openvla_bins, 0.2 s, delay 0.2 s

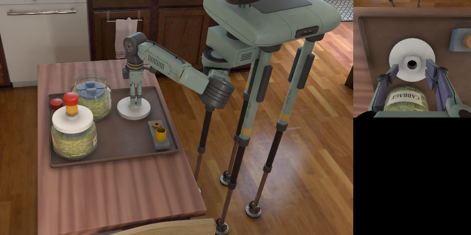R -173 -85 1632, -9 77 64, 25 64 -73, 64. Base. Camera 1060, 9 -77 -64

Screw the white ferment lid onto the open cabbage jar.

127 137 135 128 128 128 130 128 128 128
